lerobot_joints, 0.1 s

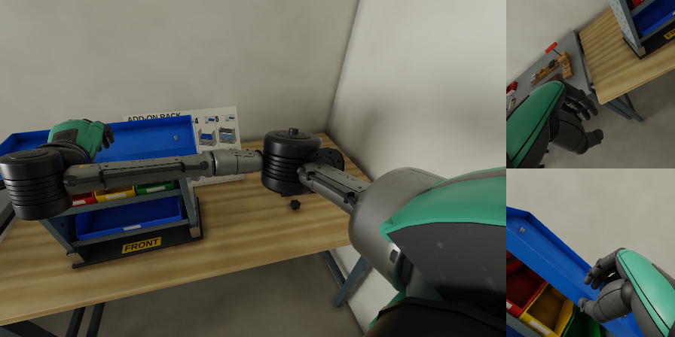R joints 74 15 -77 101 0 -98 76, 564 17 365, 57 -18 -80, 80 -11 59, 21, tips 15 28 124, 21 64 125, 4 65 125, -13 65 122, -28 67 109. L joints -6 57 31 115 69 -86 -5, 405 434 301, -3 1 -100, -98 22 4, 22, tips 15 -28 125, 22 -65 125, 4 -65 125, -13 -65 121, -28 -67 109. Torso joints 366. Base. Head -34 38. Camera 83 -48 635, 64 -44 -63, -56 -83 1
{"right_j1.pos": 74.0, "right_j2.pos": 15.0, "right_j3.pos": -77.4, "right_j4.pos": 100.8, "right_j5.pos": 0.3, "right_j6.pos": -97.7, "right_j7.pos": 76.4, "right_grip.pos": 22, "right_thumb_x.pos": 15.1, "right_thumb_y.pos": 28.5, "right_thumb_z.pos": 124.4, "right_index_x.pos": 20.8, "right_index_y.pos": 64.5, "right_index_z.pos": 125.3, "right_middle_x.pos": 4.1, "right_middle_y.pos": 64.6, "right_middle_z.pos": 125.0, "right_ring_x.pos": -12.7, "right_ring_y.pos": 65.3, "right_ring_z.pos": 121.6, "right_little_x.pos": -27.6, "right_little_y.pos": 67.3, "right_little_z.pos": 109.0, "left_j1.pos": -6.3, "left_j2.pos": 57.3, "left_j3.pos": 31.2, "left_j4.pos": 114.8, "left_j5.pos": 68.8, "left_j6.pos": -85.9, "left_j7.pos": -5.4, "left_grip.pos": 23, "left_thumb_x.pos": 15.4, "left_thumb_y.pos": -28.2, "left_thumb_z.pos": 124.6, "left_index_x.pos": 21.5, "left_index_y.pos": -64.9, "left_index_z.pos": 125.5, "left_middle_x.pos": 4.3, "left_middle_y.pos": -64.9, "left_middle_z.pos": 125.2, "left_ring_x.pos": -12.8, "left_ring_y.pos": -65.0, "left_ring_z.pos": 121.4, "left_little_x.pos": -27.7, "left_little_y.pos": -67.4, "left_little_z.pos": 109.1, "t1.pos": 365.8, "forward.pos": 0.0, "left.pos": 0.0, "turn_left.pos": 0.0, "pan.pos": -33.8, "tilt.pos": 37.9}

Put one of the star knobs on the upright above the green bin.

{"right_j1.pos": 74.4, "right_j2.pos": 14.0, "right_j3.pos": -76.7, "right_j4.pos": 104.4, "right_j5.pos": 0.5, "right_j6.pos": -102.4, "right_j7.pos": 75.5, "right_grip.pos": 22, "right_thumb_x.pos": 15.1, "right_thumb_y.pos": 28.6, "right_thumb_z.pos": 124.4, "right_index_x.pos": 20.9, "right_index_y.pos": 64.4, "right_index_z.pos": 125.3, "right_middle_x.pos": 4.1, "right_middle_y.pos": 64.8, "right_middle_z.pos": 125.1, "right_ring_x.pos": -12.7, "right_ring_y.pos": 65.2, "right_ring_z.pos": 121.6, "right_little_x.pos": -27.5, "right_little_y.pos": 66.7, "right_little_z.pos": 108.9, "left_j1.pos": -6.3, "left_j2.pos": 57.3, "left_j3.pos": 31.2, "left_j4.pos": 114.7, "left_j5.pos": 68.8, "left_j6.pos": -85.9, "left_j7.pos": -5.4, "left_grip.pos": 22, "left_thumb_x.pos": 15.3, "left_thumb_y.pos": -28.2, "left_thumb_z.pos": 124.6, "left_index_x.pos": 21.5, "left_index_y.pos": -65.0, "left_index_z.pos": 125.5, "left_middle_x.pos": 4.4, "left_middle_y.pos": -64.7, "left_middle_z.pos": 125.4, "left_ring_x.pos": -12.7, "left_ring_y.pos": -65.0, "left_ring_z.pos": 121.4, "left_little_x.pos": -27.6, "left_little_y.pos": -66.8, "left_little_z.pos": 109.1, "t1.pos": 365.8, "forward.pos": 0.0, "left.pos": 0.1, "turn_left.pos": 0.0, "pan.pos": -33.8, "tilt.pos": 37.9}
